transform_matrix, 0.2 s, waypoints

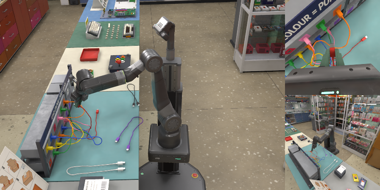R 138 -531 206, -21 -34 -91, -86 51 1, 15. Base. Camera 1596 -13 1228, -83 -8 -54, -8 100 -3
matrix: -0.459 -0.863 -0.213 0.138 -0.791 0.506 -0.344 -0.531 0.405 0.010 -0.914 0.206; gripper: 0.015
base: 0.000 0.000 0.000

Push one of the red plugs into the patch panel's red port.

matrix: -0.318 -0.937 -0.143 0.186 -0.861 0.348 -0.372 -0.541 0.398 0.005 -0.917 0.209; gripper: 0.000
base: 0.000 0.000 -0.001
